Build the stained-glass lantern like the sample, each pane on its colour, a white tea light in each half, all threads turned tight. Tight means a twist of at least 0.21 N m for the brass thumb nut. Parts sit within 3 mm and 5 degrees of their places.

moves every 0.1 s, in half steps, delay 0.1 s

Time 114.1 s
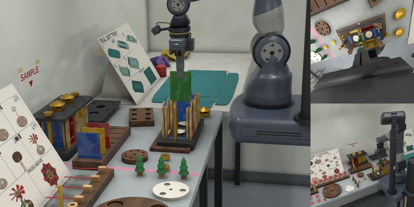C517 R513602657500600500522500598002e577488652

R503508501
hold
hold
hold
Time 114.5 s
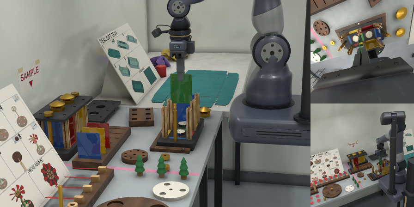C517 R514604657500600500522500598002e576488652

R500510500
R500526500
R501544502
R501558502
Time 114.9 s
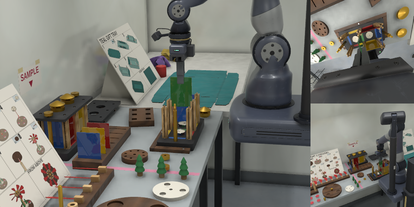C517 R513607657500600500522500598002e573489652

R501566502
R500564500
R500552500
R500536500
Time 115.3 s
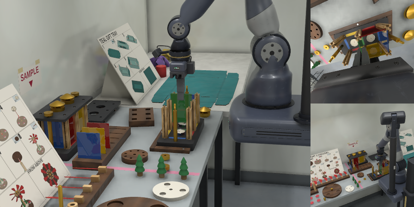C517 R513621657501600500522500598002e560491653

R503524501
R503516501
hold
hold
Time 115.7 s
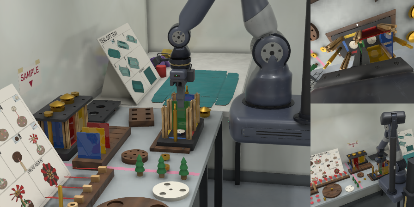C517 R513626657500600500522500598002e553493654

R500502500500500500511
hold
R501500502
hold
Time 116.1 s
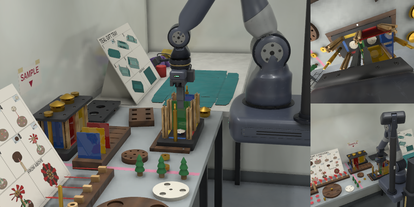C517 R513627657500600500522500598013e553493654

hold
hold
hold
R500482500
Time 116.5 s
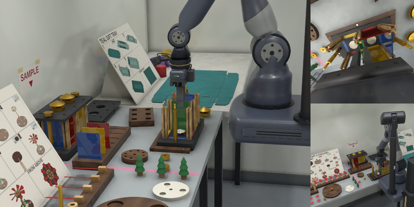C517 R513626657500600500522500598013e553493654

R500464500
R502452499
R497450499
R481466488
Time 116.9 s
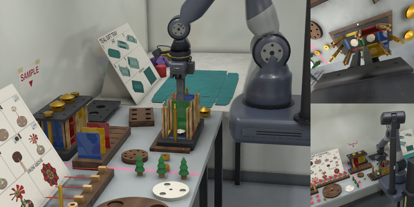C517 R513619657500600500522500598013e560491653

R457486476500500500503
R427502459
R402506445500500500504
R391510437
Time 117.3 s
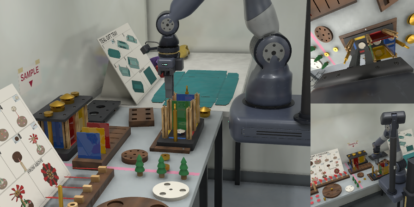C517 R501616650500600500522500598019e557492652

R388510435
R383512433
R385512432
R383514433
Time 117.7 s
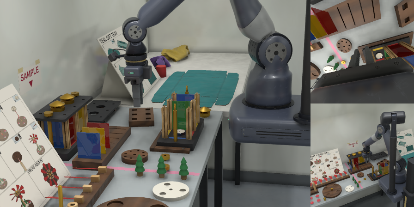C517 R476618636501600500522499598019e539500646

R391514437
R402514445
R426512457
R457508476
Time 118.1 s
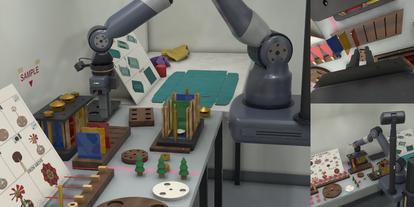C517 R454622623501600500522499598019e522513639

R481504490
R495500498
hold
hold
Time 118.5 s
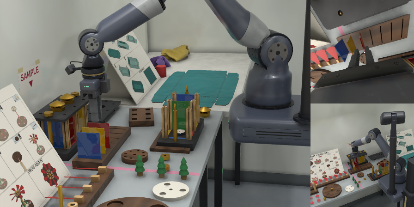C517 R449623620500600500522500598019e518517637

hold
hold
R503498503
hold
R503496503
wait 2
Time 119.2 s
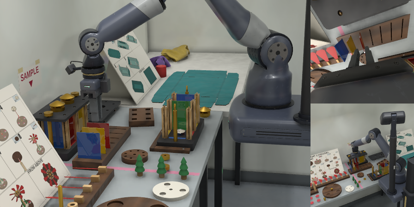C517 R449623621500600500522500598019e518517637

hold
R503506501
R503516501
R503526501
R503530501
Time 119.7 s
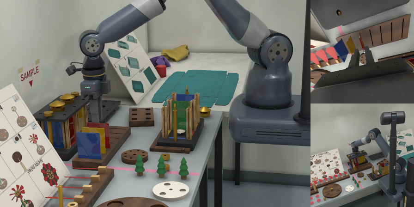C517 R449624621500600500522500598019e517518637

R503526501
R503520503
hold
R501502502
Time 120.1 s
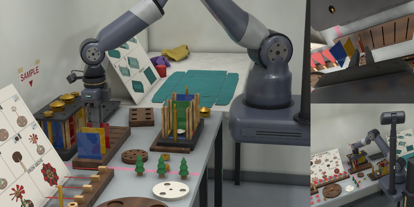C517 R449630621500600500522500598019e515520636

hold
R503498501500500500481
hold
hold
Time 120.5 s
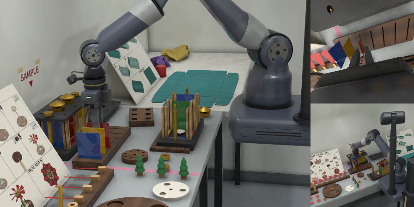C517 R449631621500600500522500598012e515521636

hold
hold
hold
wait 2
R501482502
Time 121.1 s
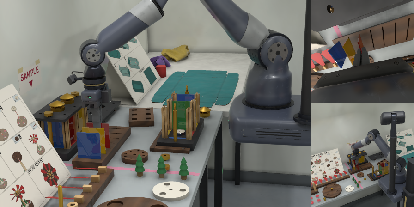C517 R449631621500600500522500598002e515520636

R503462501
R507428502501496502500
R515402507500492500500
R538390516500478500500
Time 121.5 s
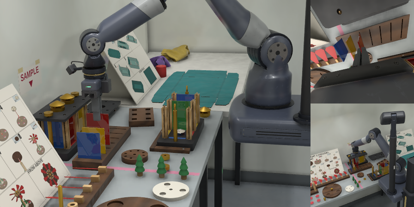C517 R450620621500600500520500598002e518517637

R565396525500462500500
R589412533500446500500
R607430539499434498500
R617450543499428498500
